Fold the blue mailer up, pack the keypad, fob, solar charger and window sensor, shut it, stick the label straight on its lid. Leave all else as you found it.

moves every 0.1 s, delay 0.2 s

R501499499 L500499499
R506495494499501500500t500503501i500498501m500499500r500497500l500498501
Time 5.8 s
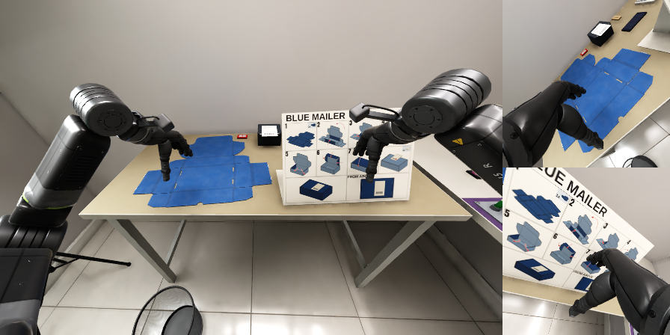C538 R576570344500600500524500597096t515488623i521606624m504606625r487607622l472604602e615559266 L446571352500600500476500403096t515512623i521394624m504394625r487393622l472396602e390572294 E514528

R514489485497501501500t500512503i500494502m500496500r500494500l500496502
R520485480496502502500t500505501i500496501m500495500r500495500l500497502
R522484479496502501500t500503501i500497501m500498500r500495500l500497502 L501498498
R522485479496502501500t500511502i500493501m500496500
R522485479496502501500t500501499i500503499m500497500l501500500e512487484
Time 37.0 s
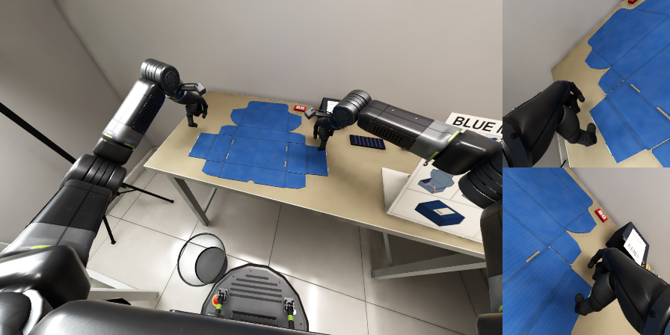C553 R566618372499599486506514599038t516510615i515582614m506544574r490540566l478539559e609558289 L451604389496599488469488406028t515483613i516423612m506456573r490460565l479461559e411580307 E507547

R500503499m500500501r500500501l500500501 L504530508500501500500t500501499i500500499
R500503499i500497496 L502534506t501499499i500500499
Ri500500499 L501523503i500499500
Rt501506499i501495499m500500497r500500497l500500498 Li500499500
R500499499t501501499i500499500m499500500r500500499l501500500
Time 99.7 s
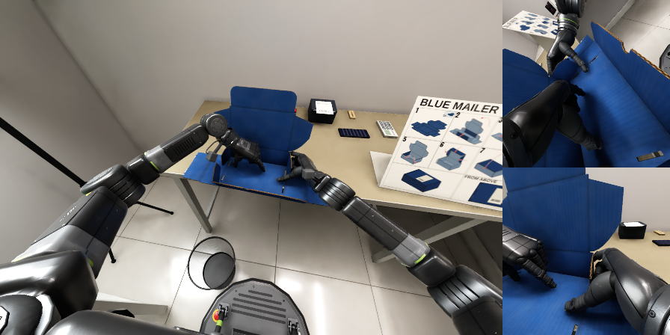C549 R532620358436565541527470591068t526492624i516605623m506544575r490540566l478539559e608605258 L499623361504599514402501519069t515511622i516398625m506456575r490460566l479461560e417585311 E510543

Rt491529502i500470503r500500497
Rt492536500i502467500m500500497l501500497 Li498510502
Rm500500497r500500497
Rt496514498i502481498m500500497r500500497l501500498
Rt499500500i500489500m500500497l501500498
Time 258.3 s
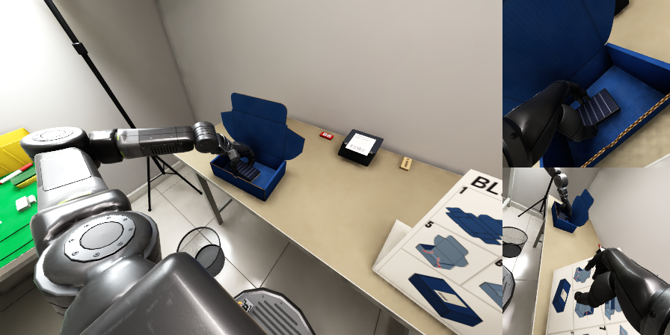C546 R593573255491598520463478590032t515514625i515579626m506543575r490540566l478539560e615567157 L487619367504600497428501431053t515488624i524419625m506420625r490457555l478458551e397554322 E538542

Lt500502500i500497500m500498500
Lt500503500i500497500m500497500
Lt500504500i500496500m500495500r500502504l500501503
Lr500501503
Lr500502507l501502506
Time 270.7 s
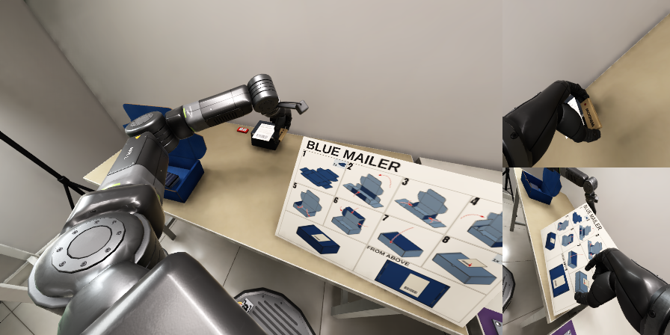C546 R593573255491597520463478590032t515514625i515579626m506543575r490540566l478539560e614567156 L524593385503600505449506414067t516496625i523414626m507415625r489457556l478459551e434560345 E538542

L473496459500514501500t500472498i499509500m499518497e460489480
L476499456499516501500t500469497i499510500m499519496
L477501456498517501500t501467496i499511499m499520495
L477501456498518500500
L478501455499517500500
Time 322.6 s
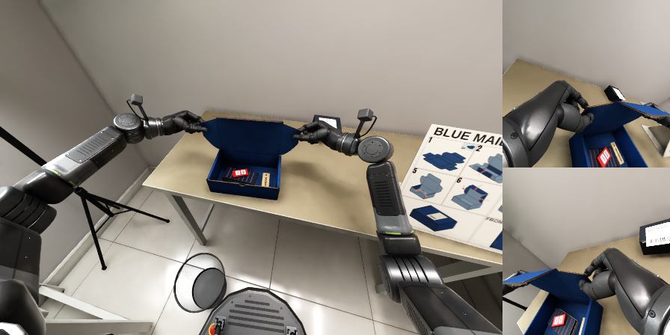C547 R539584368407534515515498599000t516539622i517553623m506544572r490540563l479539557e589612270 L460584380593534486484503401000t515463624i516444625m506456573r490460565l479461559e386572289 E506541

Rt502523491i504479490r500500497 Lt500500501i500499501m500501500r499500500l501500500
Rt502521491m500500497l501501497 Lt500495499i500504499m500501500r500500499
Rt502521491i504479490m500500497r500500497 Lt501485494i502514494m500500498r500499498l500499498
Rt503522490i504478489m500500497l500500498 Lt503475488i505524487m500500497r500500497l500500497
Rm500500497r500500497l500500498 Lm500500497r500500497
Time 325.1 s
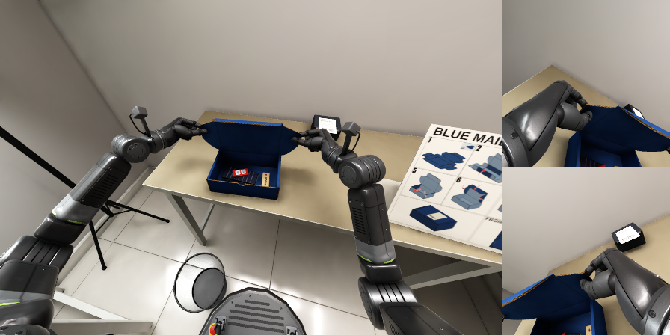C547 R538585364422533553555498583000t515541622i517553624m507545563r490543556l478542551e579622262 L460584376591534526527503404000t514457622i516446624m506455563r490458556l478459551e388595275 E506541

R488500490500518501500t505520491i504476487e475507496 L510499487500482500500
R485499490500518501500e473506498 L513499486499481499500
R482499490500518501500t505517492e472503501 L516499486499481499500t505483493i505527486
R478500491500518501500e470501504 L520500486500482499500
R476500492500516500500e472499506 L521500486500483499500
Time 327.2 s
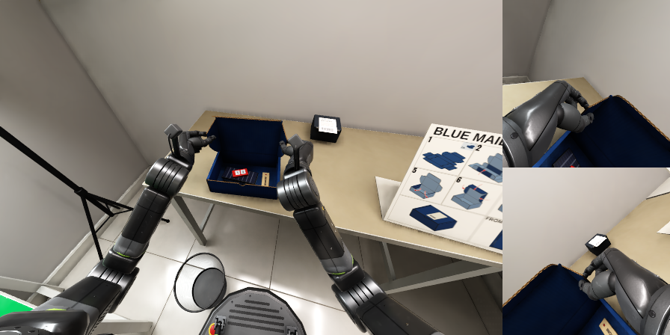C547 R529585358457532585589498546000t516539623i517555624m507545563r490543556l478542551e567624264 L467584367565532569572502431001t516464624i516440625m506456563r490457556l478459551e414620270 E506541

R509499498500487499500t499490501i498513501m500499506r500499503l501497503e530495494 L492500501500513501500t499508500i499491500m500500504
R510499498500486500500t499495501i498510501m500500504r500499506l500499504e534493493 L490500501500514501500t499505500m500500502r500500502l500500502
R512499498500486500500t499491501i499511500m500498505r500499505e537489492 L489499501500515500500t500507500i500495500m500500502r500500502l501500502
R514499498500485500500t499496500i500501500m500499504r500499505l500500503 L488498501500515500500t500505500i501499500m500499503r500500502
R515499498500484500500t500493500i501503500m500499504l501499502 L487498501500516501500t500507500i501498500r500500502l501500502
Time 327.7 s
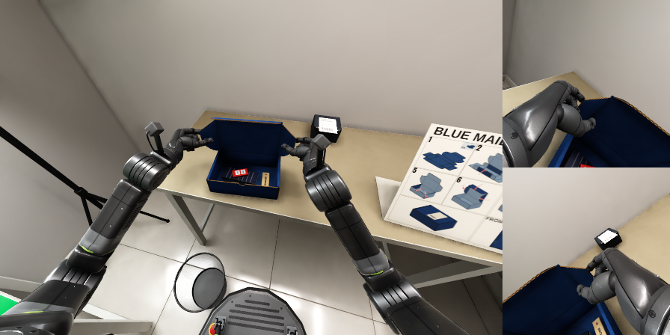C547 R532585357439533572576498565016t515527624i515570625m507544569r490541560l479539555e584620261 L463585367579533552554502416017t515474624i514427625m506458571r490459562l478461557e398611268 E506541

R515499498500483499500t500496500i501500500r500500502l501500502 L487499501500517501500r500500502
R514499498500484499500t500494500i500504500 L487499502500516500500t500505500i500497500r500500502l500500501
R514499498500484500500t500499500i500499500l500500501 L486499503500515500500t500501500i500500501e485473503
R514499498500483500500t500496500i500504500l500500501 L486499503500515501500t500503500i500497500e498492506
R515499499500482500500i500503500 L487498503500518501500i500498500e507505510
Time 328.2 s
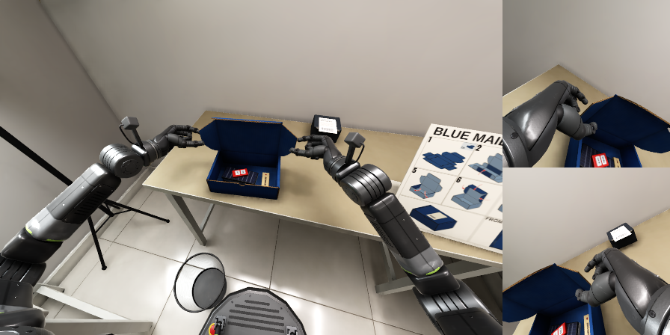C547 R539585356421534551554497584026t515519624i515576625m507543574r490540566l479539559e605610257 L457585367591533526527502404027t515483624i515423625m506457574r490459565l479461559e380590267 E506541

R512497505501482499500t500497500 L492495507501519501500
R507493515502482497500 L500491515503520501500
R503491522503482496500 L507490520504519502500
R502490524503481497500 L508490522505519503500
R500490522503481497500 L507490520505518503500
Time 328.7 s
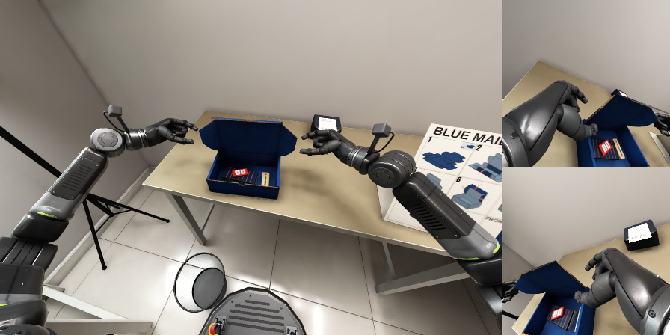C547 R544584358409535524523495597031t515515624i515579625m507543574r490540566l479539560e621592258 L451583371594535497495504400031t515485624i515421625m506457574r490459566l479461560e385591276 E506541

R499489520504481496500 L507489519504518503500
R490490517504485497500 L515491515503514502500
R478494515502492499500 L526495509502507501500
R472498506 L528498499501502501500
R475498494 L522498488
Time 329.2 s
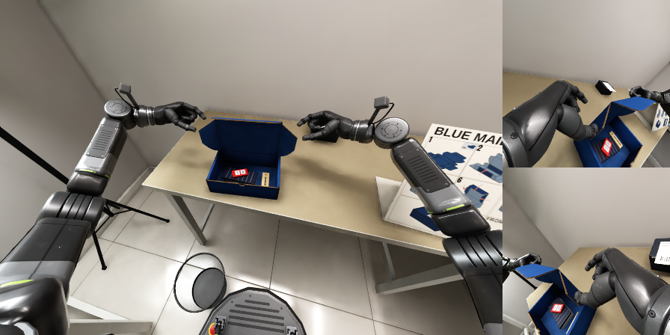C547 R544579367408540497492490599032t515515624i515579625m507543574r490540566l479539560e611587275 L455579380587539471464510407032t515485624i515421625m506457574r490459566l479461560e402585298 E506541

R480498488 L517499483
R483499489 L515499484t501501500
R484500492t501499500 L515499487
R483500493 L515499489
R486500494t502500500 L512499491t503500500
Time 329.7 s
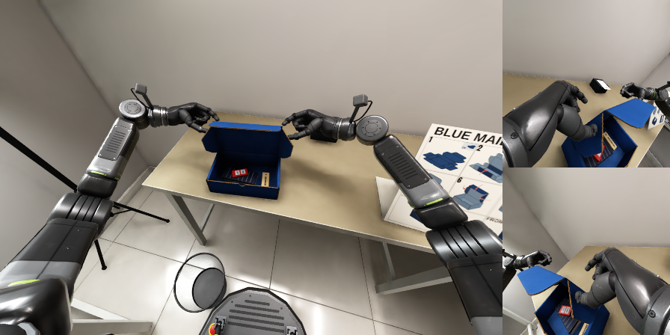C547 R531578367409540494488489599032t514515624i515579625m507543574r490540566l479539560e608588278 L468578376586541468461511409032t513486624i515421625m506457574r490459566l479461560e403588297 E506541

L506499495
Rt503501500 Lt504499501
hold
Lt504499501
R498501492504500500500t503501500 L501501492504499499500
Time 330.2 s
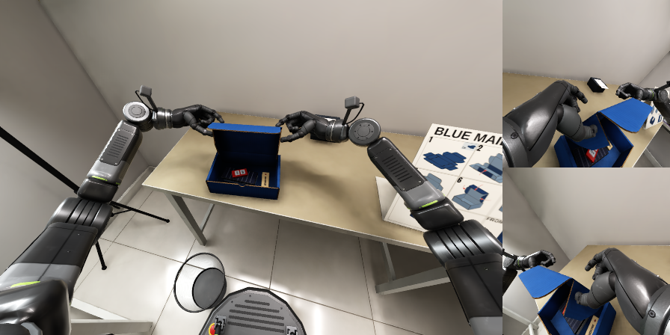C547 R526579365409540494488489599033t514514624i515579625m507543574r490540566l479539560e607588278 L472578373586541468460511409033t513487624i515421625m506457574r490459566l479461560e403590296 E506541

R496505483511499500500 L499505481511499497500t504499500e489514480
R495507477516499500500 L497507474515500496500e486519473
R495507475517499500500 L495507473516500496500
R496509478514499500500 L496509477514500496500
R497512482511499500500t501500501 L497512482510500497500
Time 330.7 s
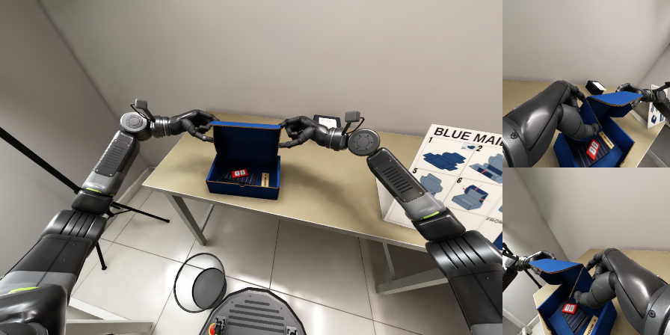C547 R525581361409541497487479597032t516514624i515579625m507543574r490540566l479539560e609593273 L471580368587541472461522410032t517486625i515421625m506457574r490459566l479461560e399595288 E506541

R498513485508499501500 L498514485507501497500t500501500
R498513487507499501500 L499513486507501497500t499500500i500503500
R498513488507499501500t500501500 L500513487507501498500t499500500
R498512488506499500500 L500513488506501499500t499500500
R499509491504499500500i500498500 L500510492504501499500i500504500
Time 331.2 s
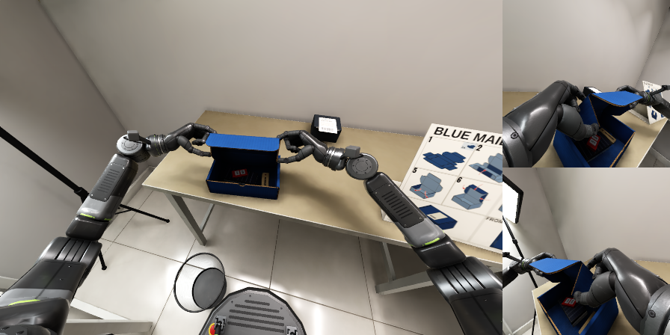C547 R523587351409541505485456589033t516514625i515580625m507543574r490540566l479539560e609602264 L469587358590541482463544418033t517485624i515419625m506457574r490459566l479461560e397604277 E506541

R500504496 L500504496
Lt500498500i500503500
Lt500493500i500506500m500500499r500500499l500500499
Ri500497500 Lt501489499i501510499m500500497r500500497l501500497
R499502498502500500500t500501499 L501502498501500499500
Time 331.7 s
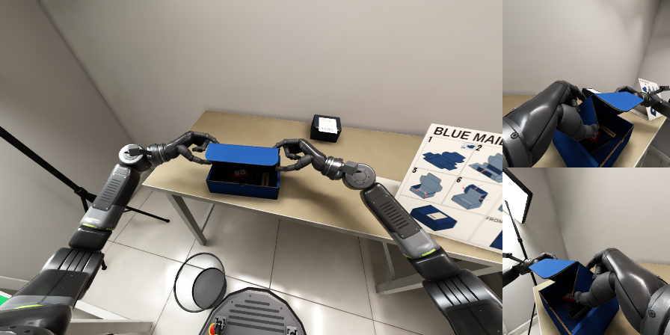C547 R523591348409540506484451586033t515514625i515580625m507543574r490540566l479539560e607607260 L469591355590540483463550421033t515486624i515419625m506457574r490459566l479461560e398608274 E506541

R499506496505500500500 L500507497504501499500t500492499i500508499m500500497r500500497l501499497
R499510495506500500500 L500510496505502499500t500494499i500505500m500500497r500500497l501500497
R500510495505500501500i500497500 L500510497505501499500t499496499i499503500m500500497l500500498
R500510496504500500500t500502500 L500510497504501499500t500497499r500499498l500499499
R500510497503499500500i500496500 L500510497503501499500i499502500r500499500
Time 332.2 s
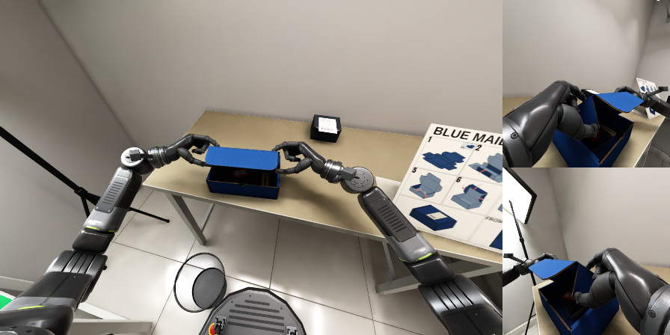C547 R522594347409540509484446583034t515513624i515580625m507543574r490540566l479539560e605610258 L469593354590540484463554424032t515485625i516420625m507457570r490459561l479461556e400610273 E506541

R500507498502499500500t500503500i500497500 L500507498502501500500t500495500i500504500
Rt500507500i500494500m500500499r500500499l500500499 Lt500491500i500507500m500499500
R500500499t501512499i501489499m500500497r500500497l501500497 Lt500488499i501511499m500499498r500499498l500499499
Rt501515499i501486499 Lt500486499i501512499m500500497l500500498
Rt501513499i501487499m500500497 Lt500488499i501511499m500500497
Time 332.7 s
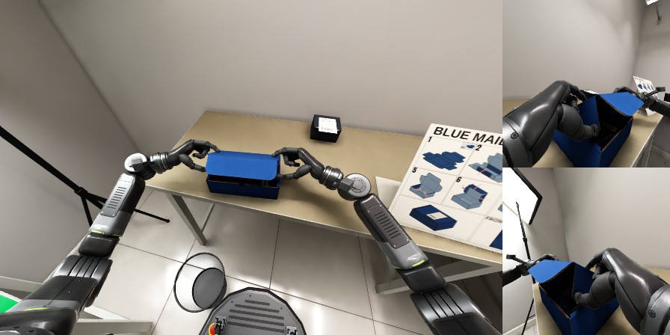C547 R522597346408539510484442580035t515513624i515581625m507543574r490540566l479539560e602614255 L468597353591539485462558428034t515487624i515419625m507457568r490459560l479460555e402613271 E506541

R500499500497497497500t500506500i500494500m500499500l500501500 L500499500498502504500t500494500i500505500m500500499l501500500
R502498499494494492500t500500499i500499500m500500502r500500502l499500501e517478515 L498498500496506509500t500500499i499500500m500500502r500501502l500500501
R503497499491492489500t501499500i500501500 L497497500495509513500t501501500i500499500
R503497499490491488500 L496496500494509514500l500500501
R504497499489493489500t501498500l500500501 L496496499492507513500t502501500i499500500
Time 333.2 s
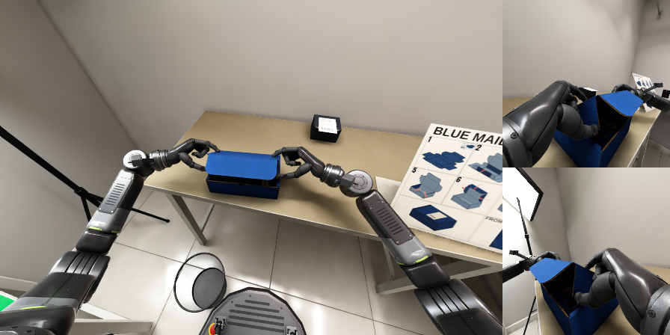C547 R523597346410544505477446581034t513513624i515582626m507543571r490540564l479540557e605610258 L468597353587544480456554428035t514487625i516418626m507456565r490458559l479459553e400610274 E506541

R504496498488495492500t500498500i499500500 L496496499490504511500i499500500
R502497497486499496500t500493500i499505500 L498496498488501508500t500508500i500494500m500500502r500500501l500500501
R501497496484502499500t500495500i499503500m500500501l501500501 L499496496485498505500t500505500i500497500m500500504r500500502l500500502
R501496496483504501500t500494500i499506499 L499496496483496503500t500507500i500493500m500500505r500501503
R500496496483505502500 L500496497483495502500m500500504r500501503l500500502
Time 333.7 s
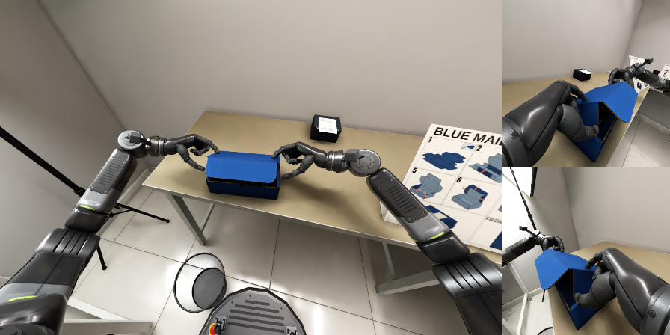C547 R525597344419556484462469587040t515510624i515586626m507543573r490540565l478539558e611598266 L465596352574556463440531426040t516490625i515414626m507456567r490459561l479459554e396599282 E506541

R500496497483505502500t500493500i499508499 L500495497483495503500t499507500i499491499m500500503r500501503
R500496497483504502500t500496500i500505500m500500501 L500495497483495503500t499504500i499496500l500500502
R500495497483505502500t500495500i500506500 L500495497484495502500t500507500i500494500e493490501
R499495497484506503500t500496500i500504500r500500501 L501495497484494502500t500503500i500499500m500500501r500500501l501501502
R499495497484507503500t500494500i500506499 L501495497484493502500t500506500i500497500
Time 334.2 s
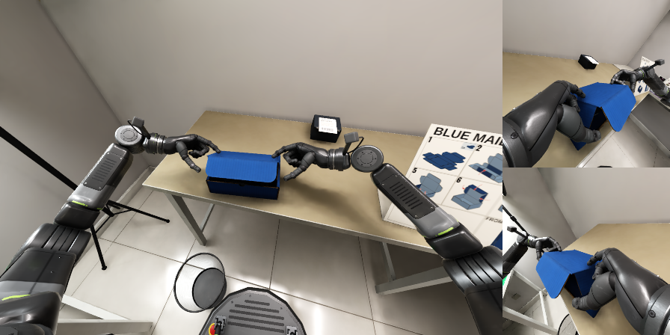C547 R525595343415546474470498595054t515501624i515597625m507543574r490540566l479539559e614593268 L465594351575546452446502416055t515500625i515403625m506456573r490460565l478459557e393595282 E506541

R499495498484507503500 L501495498484493501500t500503500i500499500
R499495498485508503500t500494500i500505499 L501495498484492501500t500505499i500496499
R499495499486508502500t500497500i499503499 L502495498486492502500
R497496498490511500500t500498500i499501499e507489500 L503496496491489502500t500502500
R494498497496514497500i499497500e509488497 L505498495497485503500i499499499
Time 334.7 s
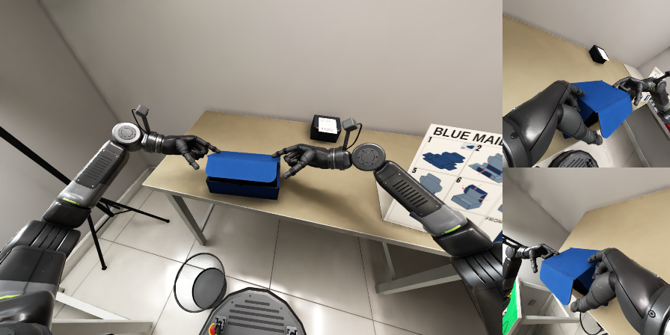C547 R524592342409533474482525595065t515494624i516605624m507543574r490540566l479539559e616590268 L466592350580533450457474413064t515506624i516398625m506456574r490460566l479460559e389591282 E506541

R493500496500517496500i499496501 L507500495502483504500
R492500496502517496500t501501500i499494502 L507500495503483504500t500499500
R492501497502517495500i499492503 L508501495503483504500t500497501i499502501
R492501498501517495500i499491503 L508501496502483504500t500492502i499506502m500500498r500500498l500500499
R494500499501513497500i499491502 L506500497502488503500t500499500i499499500m499500500r499500500l500501500
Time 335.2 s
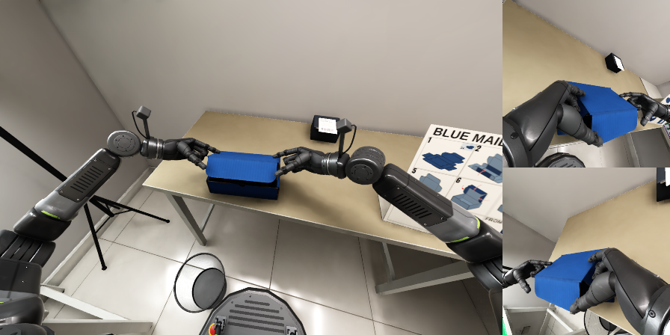C547 R521592342407536496508532594067t515492624i516604624m507543574r490540566l479539559e619586267 L469591349589536472483468407065t515508624i516399625m506456574r490460566l479460559e382587274 E506541

Ri499492502 L503499498501495501500t500502499i499498499
R499499499 Lt500504499m500500501r500500501
Li498497499
Ri499497500 Li498496498
Ri498499500
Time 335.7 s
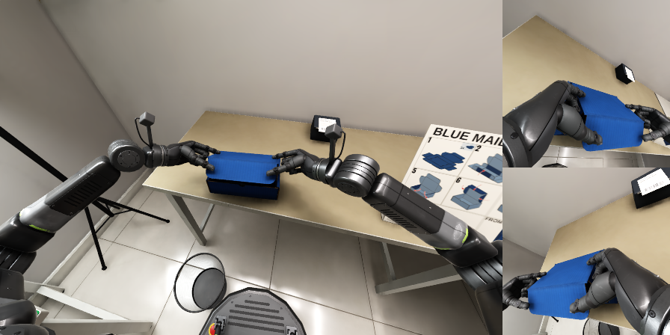C547 R518592343409540514527529592062t515493624i516597626m507543574r490540566l479539559e616589268 L471592349591540489501471404063t515507624i516402626m506456574r490460566l479461559e379585271 E506541

R500501498501501500500t500501500i499501499 L500500498502500500500t500499500i499499499
R499504496508501498500t500505501m500500499r500500499 L500503497508500500500t500496501i500501500
R499507495513500496500t500510502i500498501m500500497r500500497l500500498 L500506496514500501500t500492502i500505502m500500497r500500497l500499498
R500507497513500496500t500512502i500495501 L500505497514499500500t500489502i500507502l501500497
R500505499511501497500t500506501i500498500m500500497r500500497l501500497e500508493 L500504499511499500500t500495501i500503501m500500497r500500497l501500497
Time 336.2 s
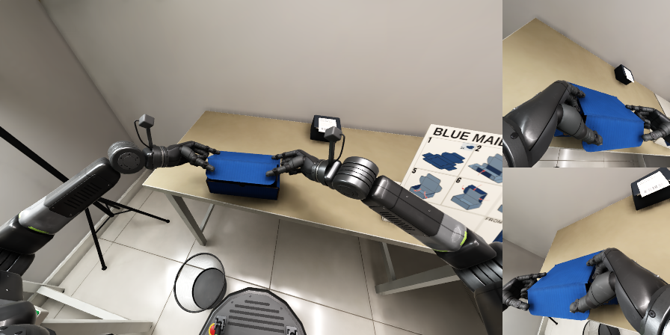C547 R518592343410540515528527592060t516494624i515595627m507543574r490540566l479539559e616591267 L471592349591540490501473404062t515506625i515402626m506456574r490460566l479461559e378585269 E506541

R500504501509501498500t499507501i499495501m500500497r500500497e499507495 L501503501509499500500t500494501i500506501m500500497r500500497l501499497e498501495
R501504502508501498500m500500497l501501498 L501503502508499500500m500500497r500500497l500500498
R501503503507502499500t499506500i500495501m500500497r500500497l500500498 L501502502507499499500m500500497r500500497l500500498
R501503503506502499500m500500497l500500498 L501502502506498499500m500500497r500500497l500500498
R501502503505502499500m500500497r500500497l500500498 L501502502505498500500m500500497l500499498
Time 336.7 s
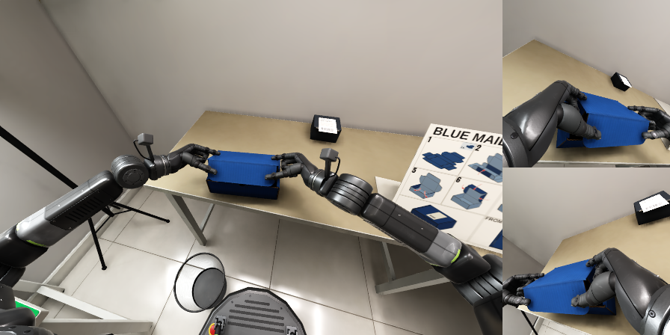C547 R518595343413541525529504596049t516503626i515591628m507543569r491540562l479539556e615596263 L471595349591542501502496400048t516497627i515412628m506456569r490460561l479460555e377586265 E506541

R502502504505502499500m500500497l500501498 L501502503505498500500m500500497r500499498l500499498
R502501504504502499500m500500497r499501498l500501498 L501501503504498500500t499498500m500500497
R501501504503502500500m500501498r499501498 L501500503502498500500m500499498r499499499l500499499
R501500504502503500500l500501499 L501500503502498500500t499498500m500499498r499499499l500499499
R501500504t499500500i500504499m500501499r500501499l500501499 L501500503502498500500t500502500i500492499l500499499
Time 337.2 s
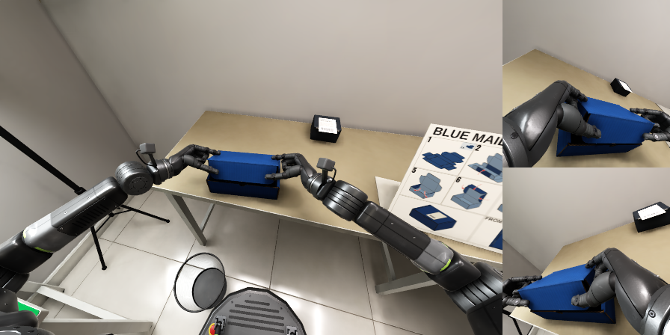C547 R518597344414540532532494595046t517505626i516588628m507543565r490540558l479540553e613600261 L471596351591540507505506400046t516496627i515415628m506456564r491460558l479460552e378589264 E506541

R501500502501501500500t499503500i500501499m500501499 Lt500499500i500496499r500499499
Rt499503500i500499500r500502499 Lt499498500i500498500r500499499
Lr500498499
R500499500t499504500 Lt499496500i500501500
hold
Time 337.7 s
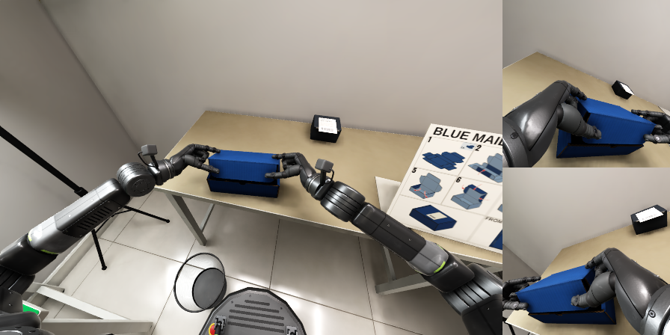C547 R519597346415540535535492593046t517505626i516586628m507545563r490542557l478542551e612602261 L471596352591540510508508401049t516497627i515411628m506455563r490458556l478458551e379591264 E506541

Li500501500
Rt499504500 Li500501500
Lt499496500
hold
hold
hold
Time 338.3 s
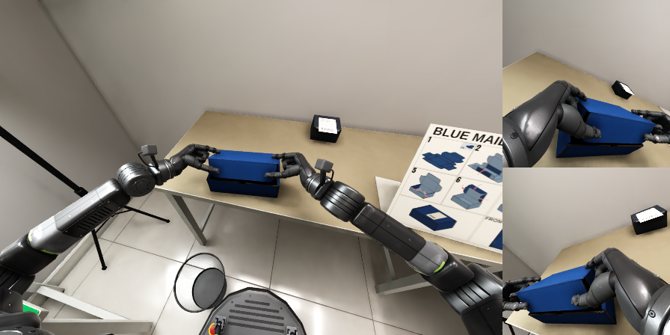C547 R519596346415540535535492593044t517506626i516585629m507545563r490543556l478542551e612602261 L471596352591540510508508401046t516495626i515413628m506455563r490457556l478458551e379591264 E506541

Ri500501499
hold
hold
hold
Rt499504500i499502499
hold
hold
Li500501500
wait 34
R500499500497499500500 L501499500497501500500
R500498499494498501500t500502500i500501500 L501498499494502500500t499499500i500497500m500500502r500500501l500500501
R499498499493497501500t500499500 L500497498493502500500t500507499i500490498m500501506r500503503l501502503
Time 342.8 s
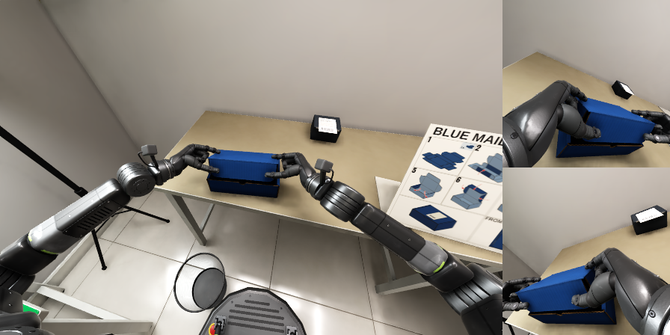C547 R519596346415540535535492593044t517506626i516584629m507545563r490543556l478542551e612602261 L471596352591540510508508401045t516495626i515414628m506455563r490457556l478458551e379591264 E506541

R499497499493497502500 L500496498493502501500t500514498i500484497m500502508r500503506l501503505
R499496499492497502500t501498500i499500500 L500495498492502501500t500514498i500486497m500500506r500501505l500501504
R499496498491498502500i500501500 L500495498491501500500t500510498m500500506r500500504l500501503
R500495498491498502500t501498501 L500495498491501500500t500504499i500497499r500500502
R500495498492498502500t499489499i499509498m500499505r500499502l500499501 L501495498492502500500r500500502l500500502
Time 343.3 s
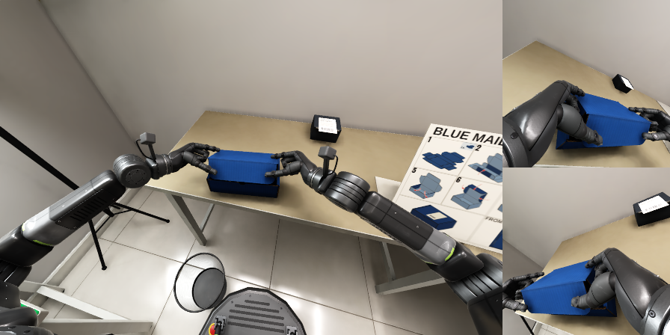C547 R518595345412541525530506595049t517502625i516588628m507545563r490543556l478542551e614596264 L471595351591542501504493400066t515508624i515398625m506456571r490460562l478461556e378587266 E506541

R500495498494499501500t498487497i499514496m500498507r500498506l500498505e504489506 L501495497494502500500r500500502l501500502
R500496497496499501500t498490497i498518495m500499508r500499505l500499504 L500496497496501500500r500500502
R500497496t499496499i499517494m500500506r500499503l500499503 L500496497r500500502l501500502
R500498496500499500500i499514494m500500504r500500502l500500502 L500497496500501500500l500500501
R500499496502499500500i499509496m500500503r500500502 L501499495502501500500
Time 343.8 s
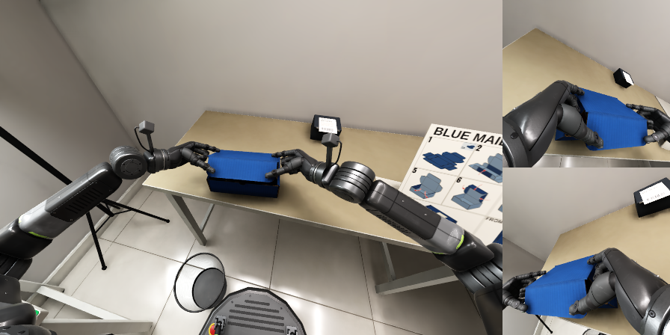C547 R518593344411541518528518594066t516490623i516599626m507543569r490541561l478540555e616591267 L471593349591541494502482402069t515511624i515396624m506457574r490460565l479461559e378585269 E506541

R500500496504499499500r500500502l501500502 L501501496504501500500
R501502498505499499500i500499501r500500502 L501502498505501500500
R501503501504499499500t499499500i500494503r500499503l501499503 L501504501505500500500i499502501
R501505503504500499500t499504501i501491504l500500502 L501505503505500500500t500497501i500503501
R501505504505500499500t499509502i500488504m500500497r500500499l500500499 L501505503504500500500t500492502i500507502m500500498r500500498l500499498
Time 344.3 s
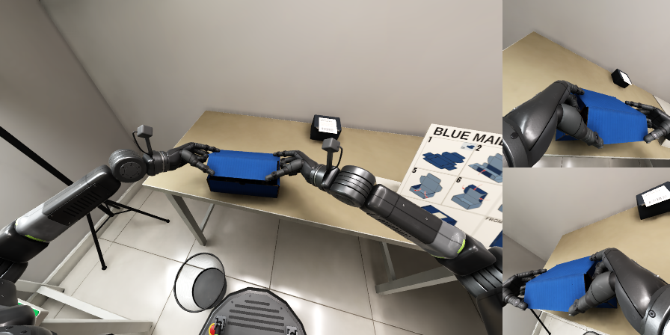C547 R518594343411541519526512596073t516489623i515610622m507544574r490541564l479539558e616592266 L471593348591541495501488401070t515511624i516395624m506457574r490460566l479461560e377585267 E506541

R501505504505500499500t500512503i500487504r500500497l501500497 L501505504504500500500t500489502i500509502m500500497r500500497l501500497
R501506504505500499500t500508502i500492502m500500497l501501497 L501506504505500500500m500500497l501500497
R500506505504500500500m500500497r500500497l501501497 L502506505504500500500t499497500i499501500m500500497r500500497l501500497
R501505505503500500500t499501500i499500500m500500497r500500497 L502505505503500500500i499497499m500500497r500500497
R501503504m500500497r500501498l500500498 L501503503t499500500i499495499m500500497r500499498
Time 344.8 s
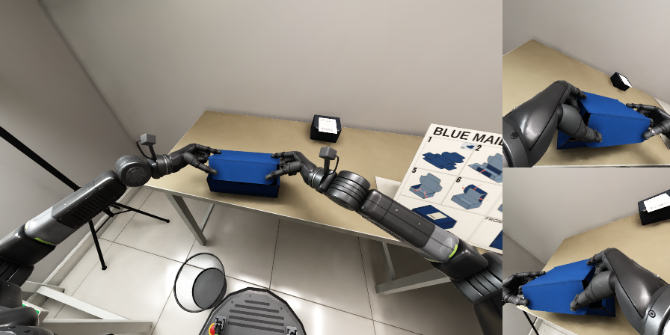C547 R518597345412542522526503597058t516497625i516596627m507544571r490540563l479540556e615594264 L471597351591541499501497400055t516502625i516408627m506456571r490460563l479461557e378588267 E506541

Rt499500500i499502500m500500499 Lt499501500i499494499m500500499l500499500
Rt499500500m500500501r500501501l500500501 L500500500500500500500m500500501r500500501
Ri500502500m500500502l500500502 Lt499501500i499496499m500500502l500500502
Rm500500502r500500502 Lm500500502r500500502
Rt499500500m500500502l500499502 L501499500m500500502
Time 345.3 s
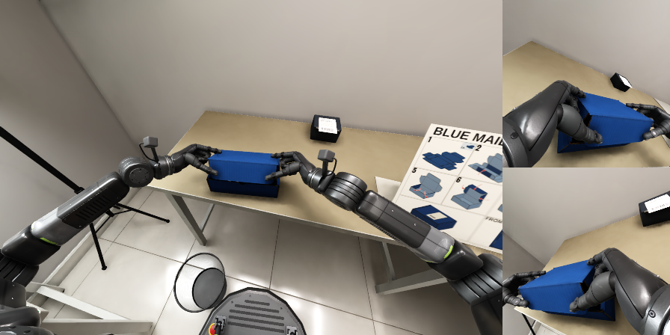C547 R518598346412541523526502597061t516494625i515597626m507544569r490541561l479540555e615596264 L472598352591541500500498400059t516505625i516404627m506456569r490459561l479460555e379589267 E506541

Rm500500502r500499502 Lm500500502r500500502l500500501
Lt499506499i500495499m500500504r500500502l500500502
Ri500501500l500500501 Lt499507498
Rm500500501 Lr500500502l500500502
Rr500500501 Lt500502500
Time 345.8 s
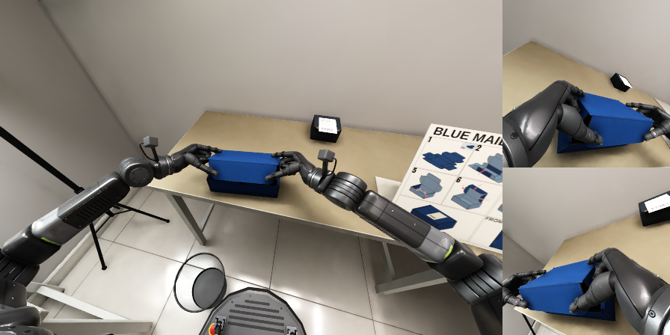C547 R518598346412541523526502597063t516493625i515599626m507544571r490540564l478539557e615596264 L472598352591541500500498400065t515508624i515399625m506457573r490459564l479460558e379589267 E506541

Rt499496499i500504499m500500503r500500502l500500502 Lt501499500
R501498500499500500500 L501498500498500500500
R501497500497501501500t499496499l501500501 L501497500496500500500
R501496501496501501500 L502496500496500500500
R500496501496500501500t499499500i500497501 L502496501497499500500t500497501i500502500
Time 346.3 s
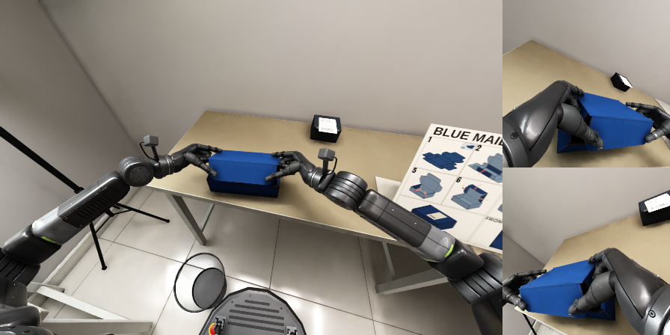C547 R518598346412541522526503596069t516489623i515603625m507543574r490540566l478539559e615595264 L472598352591541499500496400070t515512623i515398625m506457574r490459566l479460559e380589267 E506541

R500498501499500500500i500495501 Li500505501
R500501501503501499500t500501500i500493500 L501500501502500500500i500506500
R501501501504501499500i500494500 L501501501504499500500t500495502i500502500
R501501501504501499500t500506502i500499501m500500499r500500499l500500499 L501501502504499500500t499491503i500499500m500500499r500500499l500500499
R501501502504501499500t500510503i500496502m500500497r500500497l500500498 L501501502504499500500t499487503i500503501m500500497r500500497l500500497
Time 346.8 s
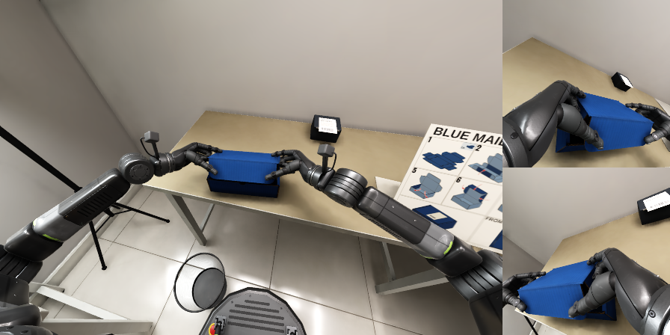C547 R518597347412541522527506596068t516487623i515597626m507544575r490540566l479539559e614595265 L472597353591541498501494400066t516512623i515405627m506457574r490459566l479460559e380589269 E506541

R501501502503501500500t499512503i500493502l500500497 L501501502504499500500t499490502i500503501l501500497
R501500503502501500500t499510502m500500497r500500497 L501500503503499500500t499490502i500505501m500500497r500500497
R501500503502501500500t500509502i500493500m500500497r500500497l501501498 L501500503502498500500t499492502i500505501m500500497r500500497l501499498
R501500502i500494500m500500497l501501498 L501500503m500500497l500500498
R501500501t500507502m500500497r499500497l500501498 Lt500493501m500500497r499500497l500500498
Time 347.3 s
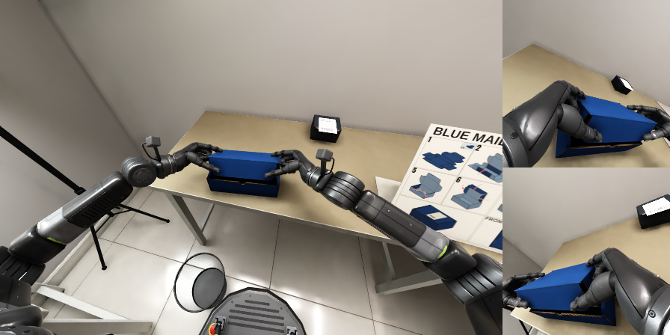C547 R518598349413541526529499596056t515497625i516591628m507544571r491540562l479539556e613597264 L472598354591541503503501400054t516502626i515408627m506456571r491459562l479460556e381591268 E506541

R500499501500501500500i499496500m500500497l500500498 Li500502500m500500497r499500497l500500498
R500499501m500500497r500501497l500500498 L501500501t500496500i500502500m500500497l500499498
R501500501m500500497l500501498 Lm500500497r500499497l500499498
Rt501503500i500496500m500500497r500501498l500501498 Li500502500m500500497l500499498
Rt501504501r499501499 Lt499496500i500502500m500499498
